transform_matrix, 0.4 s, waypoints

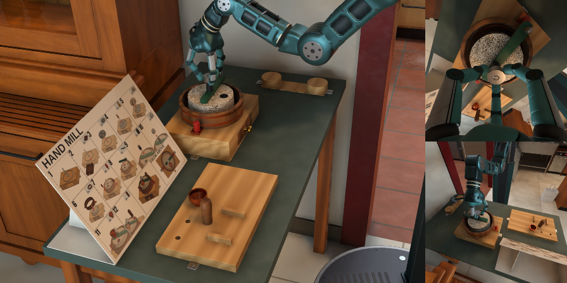R 558 -240 991, 0 1 -100, -96 26 0, 32, tips 0 -24 152, 21 12 153, -21 12 152. Base. Camera 504 1232 1785, 3 -82 -57, -100 0 -6
matrix: -0.264 -0.964 -0.001 0.558 -0.964 0.264 0.005 -0.240 -0.005 0.002 -1.000 0.991; gripper: 0.032; thumb: 0.000 -0.024 0.152; index: 0.021 0.012 0.153; middle: -0.021 0.012 0.152
base: 0.000 0.000 0.000

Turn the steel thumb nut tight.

matrix: 0.509 -0.861 -0.008 0.557 -0.861 -0.509 -0.003 -0.240 -0.001 0.009 -1.000 0.991; gripper: 0.037; thumb: 0.000 -0.027 0.152; index: 0.023 0.013 0.152; middle: -0.023 0.013 0.152
